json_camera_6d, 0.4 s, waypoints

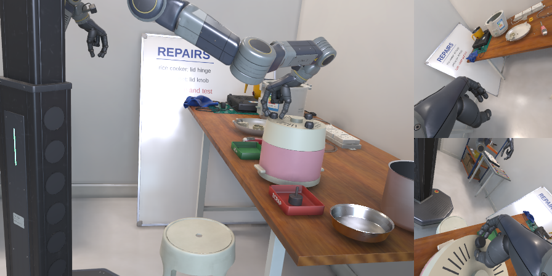R 219 -79 1247, -9 96 27, -80 -23 55, 32, tips 15 24 124, 23 71 126, 6 70 125, -10 40 66, -22 39 59. L -440 -336 1545, -9 96 28, -60 17 -78, 23, tips 15 -28 124, 24 -66 126, 7 -66 125, -10 -40 66, -22 -39 60. Base. Camera 460, 9 -96 -28
{"right": {"position": [0.219, -0.079, 1.247], "rotation": [-0.589, 0.173, -0.789, -0.803, -0.230, 0.549], "gripper": 0.032, "thumb": [0.015, 0.024, 0.124], "index": [0.023, 0.071, 0.126], "middle": [0.006, 0.070, 0.125], "ring": [-0.010, 0.040, 0.066], "little": [-0.022, 0.039, 0.059]}, "left": {"position": [-0.440, -0.336, 1.545], "rotation": [0.798, 0.234, -0.555, -0.596, 0.172, -0.784], "gripper": 0.023, "thumb": [0.015, -0.028, 0.124], "index": [0.024, -0.066, 0.126], "middle": [0.007, -0.066, 0.125], "ring": [-0.010, -0.040, 0.066], "little": [-0.022, -0.039, 0.060]}, "base": [0.000, 0.000, 0.000]}

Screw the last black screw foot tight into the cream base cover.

{"right": {"position": [0.219, -0.078, 1.247], "rotation": [-0.551, 0.184, -0.814, -0.830, -0.220, 0.512], "gripper": 0.027, "thumb": [0.015, 0.027, 0.125], "index": [0.023, 0.066, 0.126], "middle": [0.006, 0.067, 0.126], "ring": [-0.010, 0.040, 0.066], "little": [-0.021, 0.039, 0.060]}, "left": {"position": [-0.440, -0.336, 1.544], "rotation": [0.798, 0.234, -0.555, -0.596, 0.173, -0.784], "gripper": 0.023, "thumb": [0.015, -0.028, 0.124], "index": [0.024, -0.066, 0.126], "middle": [0.007, -0.066, 0.125], "ring": [-0.010, -0.040, 0.066], "little": [-0.021, -0.039, 0.060]}, "base": [0.000, 0.000, 0.000]}
